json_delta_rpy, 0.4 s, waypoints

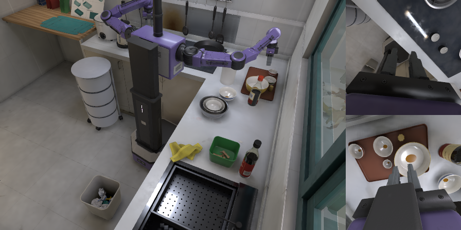R 483 -649 1020, 3 -16 -99, -98 -18 0, 22. L 330 311 1080, 0 0 -100, 71 -70 1, 30. Base. Camera -1085 -899 1899, 59 40 -70, 57 -82 2

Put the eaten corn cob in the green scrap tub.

{"right": {"position": {"x": 13.0, "y": -69.6, "z": -148.0}, "rotation": {"roll": -8.5, "pitch": -1.3, "yaw": 0.1}, "grip": 0.45}, "left": {"position": {"x": 0.1, "y": -0.2, "z": 0.0}}}
